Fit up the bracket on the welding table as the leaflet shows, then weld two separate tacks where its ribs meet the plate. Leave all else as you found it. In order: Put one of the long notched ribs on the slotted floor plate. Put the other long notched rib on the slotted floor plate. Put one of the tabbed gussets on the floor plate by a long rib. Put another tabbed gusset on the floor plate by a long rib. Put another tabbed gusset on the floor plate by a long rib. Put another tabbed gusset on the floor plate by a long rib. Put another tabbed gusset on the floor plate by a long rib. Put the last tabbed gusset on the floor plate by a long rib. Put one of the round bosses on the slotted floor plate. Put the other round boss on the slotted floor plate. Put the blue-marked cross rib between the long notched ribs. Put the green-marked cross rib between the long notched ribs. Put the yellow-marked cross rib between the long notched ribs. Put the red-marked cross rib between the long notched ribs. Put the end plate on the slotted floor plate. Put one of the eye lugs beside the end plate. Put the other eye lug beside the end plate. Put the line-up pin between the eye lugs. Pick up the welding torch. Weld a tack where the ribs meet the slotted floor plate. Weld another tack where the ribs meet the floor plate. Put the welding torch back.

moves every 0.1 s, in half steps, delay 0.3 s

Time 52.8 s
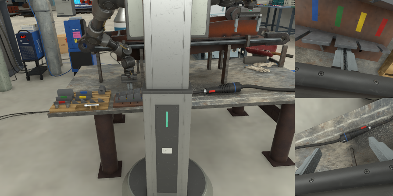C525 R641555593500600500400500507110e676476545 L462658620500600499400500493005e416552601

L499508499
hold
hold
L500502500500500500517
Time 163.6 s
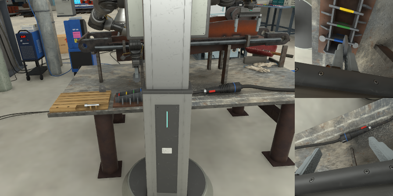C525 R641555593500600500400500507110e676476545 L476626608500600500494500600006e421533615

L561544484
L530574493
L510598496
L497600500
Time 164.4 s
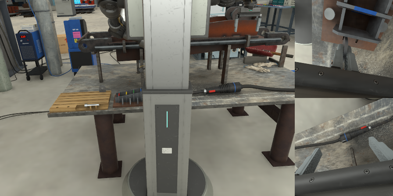C525 R641554593500600500400500507110e676476545 L503648602499600500494500600006e451546616

hold
hold
hold
L500500500500498500500
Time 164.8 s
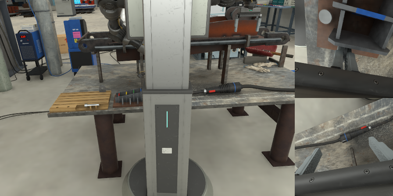C525 R641554593500600500400500507110e676476545 L502655602500600500494500600006e451552612

L500502500
L500506500
L501508499
L500508500
L500508500
L500510500
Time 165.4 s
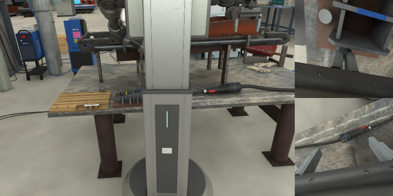C525 R641555593500600500400500507110e676476545 L502655602500600500493500600006e451552612

L500510500
L500508500
hold
hold
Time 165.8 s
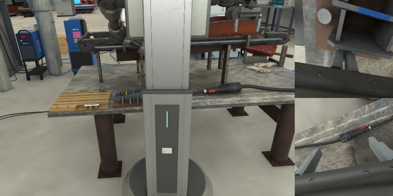C525 R641555593500600500400500507110e676476545 L502657602500600500493500600006e451553611

L500502500500500500516
hold
hold
hold
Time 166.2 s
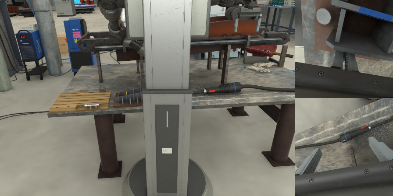C525 R641554593500600500400500507110e676476545 L502658602500600500493500600006e451554611

L499496499
L499482499
L500462500
L499434501
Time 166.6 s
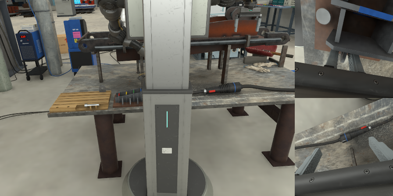C525 R641555593500600500400500507110e676476545 L502659602500600500493500600022e452554611

L494410503
L475414509
L451434516e448446521
L419462527
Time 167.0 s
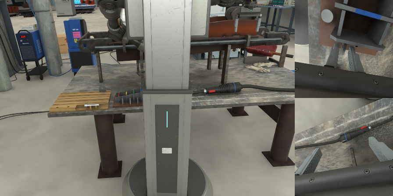C525 R641555593500600500400500507110e676476545 L502648602500600500493500600022e450550613

L397482535
L381496537
L381500537
L378500540e395466469
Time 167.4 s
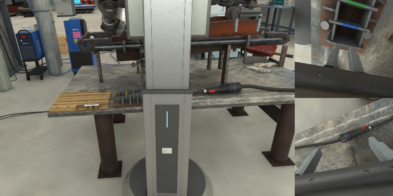C525 R641555593500600500400500507110e676476545 L490637606500600500493499600022e439540617

L380500541e404464466
L381500540e412466463
L380500538
L378500540
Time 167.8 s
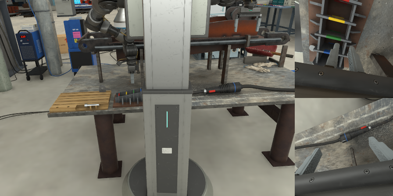C525 R641554593500600500400500507110e676476545 L468636613500600500493500600022e417534612

L380500538503500500500
L383502538508500500500
L383506538513500501500e446480455
L393524534513500501500e463494463
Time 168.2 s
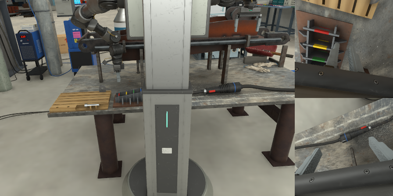C525 R641554593500600500400500507110e676476545 L444636622500600500493500600022e400528604

L407540531513500501500e479508473
L434540521
L458528514
L482516504
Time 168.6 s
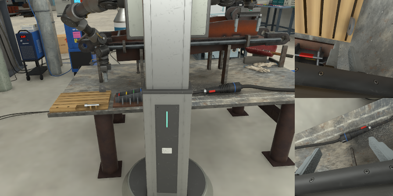C525 R641554593500600500400500507110e676476545 L418640631499600508493492599022e389525595

L494506500
hold
hold
hold
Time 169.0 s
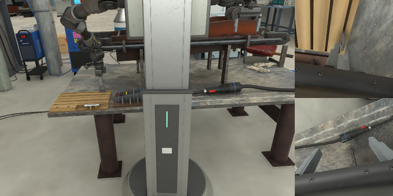C525 R641554593500600500400500507110e676476545 L410645633499600510493490599022e388527593

L501514501492500500500
L503530503483500497500
L503542503484500499500
L501546501492500500500
L500540500
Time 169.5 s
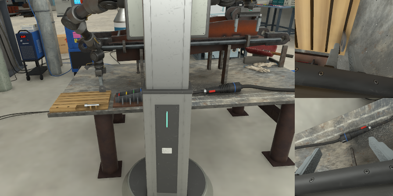C525 R641554593500600500400500507110e676476545 L410646633499600508493492599022e389528594

L500530497500500500478
L499518499500500500500
L500510500
hold
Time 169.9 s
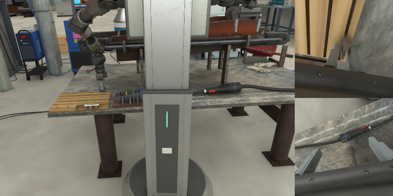C525 R641555593500600500400500507110e676476545 L410655633500600500493500600022e397535598

hold
hold
hold
hold
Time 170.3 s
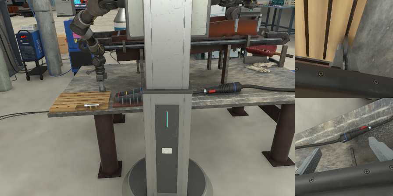C525 R641555593500600500400500507110e676476545 L410657633500600500493500600006e399537598

L501486499507500501500
L501464496513500501500
L506426494514500500500
L516398493513500499500e441430472
L544392490e462432490
L575410484497500500500
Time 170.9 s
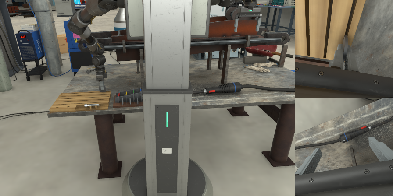C525 R641555593500600500400500507110e676476545 L411655633499600503494497600006e395534596

L606442481489500500500
L622472480486500500500
L627492477487500499500
L630498474490500499500e579518562
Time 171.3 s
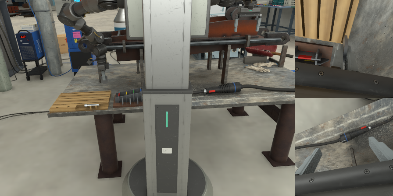C525 R641554592500600500400500507110e676476545 L419634631500600510493490599006e387522594

L629500473494500500500
L631498473
L631500470
L629500473
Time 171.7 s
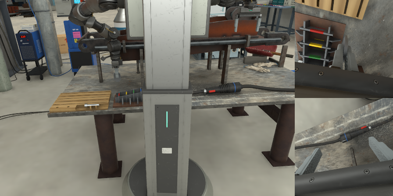C525 R641554593500600500400500507110e676476545 L444631626500600501493499600006e399524605

L627500472e610524539
L629500473e617520535
L620498476e613520525
L607500477e602516517
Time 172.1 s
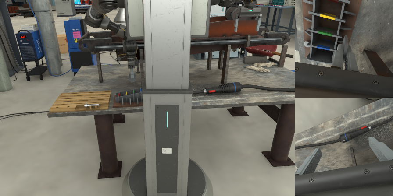C525 R641555593500600500400500507110e676476545 L471631620500600501493499600006e419530615

L579506483e578516507
L551520489
L523552494
L506580497
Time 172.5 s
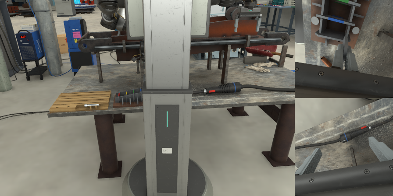C525 R641555593500600500400500507110e676476545 L493631615500600500493500600006e442534620

L496590499
L494580500
L493560499
L494538500
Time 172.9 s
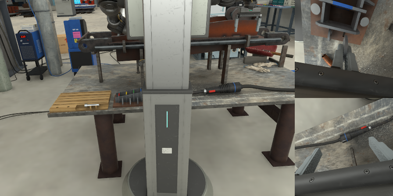C525 R641555593500600500400500507110e676476545 L502641613499600500493500600006e450542618

L494516500
L497504500
hold
hold
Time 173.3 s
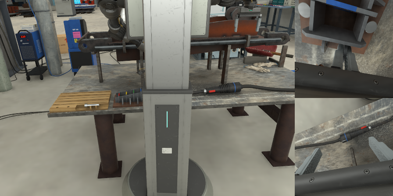C525 R641555593500600500400500507110e676476545 L501654613500600500493500600006e451549614

L500500500
L501504499499500499500
L501506499
L500508500
L501510501e510500501
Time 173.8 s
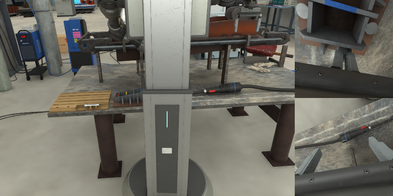C525 R641555593500600500400500507110e676476545 L501655613500600500493500600006e450550613

L500510500
L500510500
L500510500
L500508500
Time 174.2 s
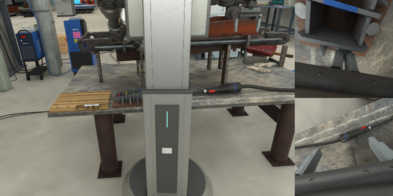C525 R641555593500600500400500507110e676476545 L501657613500600500493500600006e451550613

hold
hold
L500500500
hold
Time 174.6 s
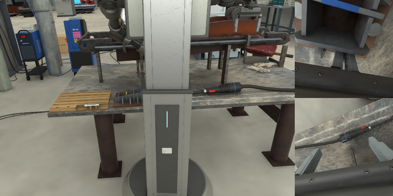C525 R641555593500600500400500507110e676476545 L501658613500600500493500600006e452551613

hold
hold
L500500500500500500516
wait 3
L500494500
L500478500
